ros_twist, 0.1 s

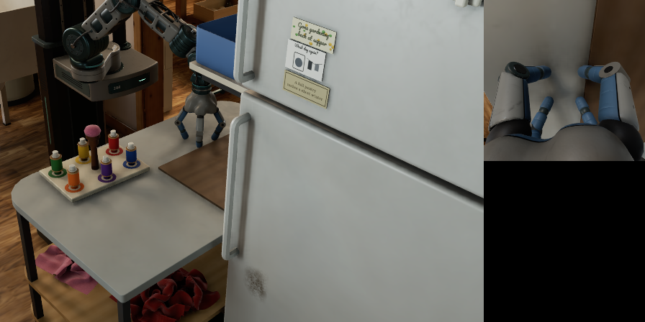R 585 17 19, 0 0 -100, 73 -69 0, 73, tips 0 -45 157, 46 0 158, 0 46 158, -45 0 157. Camera 1808 -1103 988, -57 62 -54, 70 71 7

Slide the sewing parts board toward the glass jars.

twist: {linear: {x: 0.009, y: -0.004, z: 0.003}, angular: {x: 0.00, y: 0.00, z: 0.00}}
gripper: {position: 0.075}
thumb: {thumb_x: 0.000, thumb_y: 0.000, thumb_z: 0.000}
index: {index_x: 0.000, index_y: 0.000, index_z: 0.000}
middle: {middle_x: 0.000, middle_y: 0.000, middle_z: 0.000}
ring: {ring_x: 0.000, ring_y: 0.000, ring_z: 0.000}
